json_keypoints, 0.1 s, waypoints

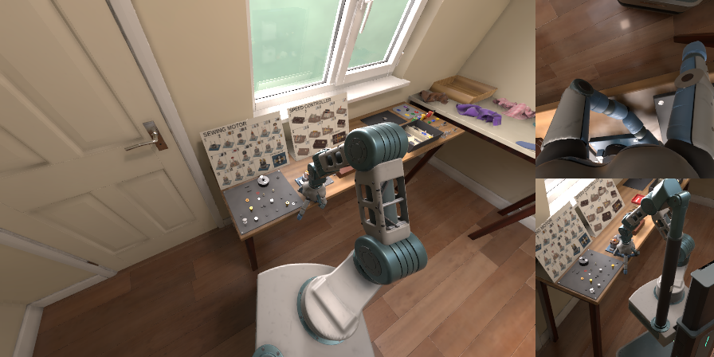R 509 -62 732, 11 -8 -99, 60 80 0, 0, tips 0 -8 127, 115 0 146, 0 9 127, -115 0 145. Base. Head -1 50. Camera 17 162 1495, 64 -1 -77, -1 -100 0
{"arm": {"points": [495.8, -51.7, 850.9, 503.3, -69.7, 732.1, 515.2, -53.6, 732.1], "thumb": [0.0, -8.0, 127.4], "index": [115.2, 0.0, 145.7], "middle": [0.0, 9.0, 127.3], "ring": [-115.0, 0.0, 145.2]}, "base": [0.0, 0.0, 0.000], "head": [-0.011, 0.874]}

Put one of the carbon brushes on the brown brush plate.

{"arm": {"points": [496.0, -51.7, 850.2, 503.4, -69.7, 731.4, 515.4, -53.7, 731.3], "thumb": [0.0, -5.0, 124.2], "index": [108.2, 0.0, 150.7], "middle": [0.0, 4.1, 123.2], "ring": [-108.0, 0.0, 150.2]}, "base": [0.6, 0.0, 0.000], "head": [-0.004, 0.876]}
